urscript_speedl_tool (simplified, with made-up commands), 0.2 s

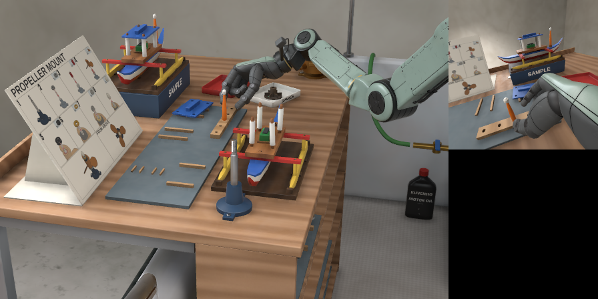R 17 737 1896, -50 70 -51, -71 0 70, 21, tips 20 29 149, 20 84 150, 8 53 89, -13 48 80. Base. Camera 804, 0 42 91, 100 1 0

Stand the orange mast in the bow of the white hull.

speedl(in_tool([0.000, -0.001, 0.065, 0.00, 0.00, 0.00]), a=5)
rq_move(220)
set_thumb([-0.001, 0.013, 0.000])
set_index([0.001, -0.019, -0.005])
set_middle([0.000, 0.000, 0.000])
set_ring([0.000, 0.000, -0.006])
set_base([0.000, 0.000, 0.00])
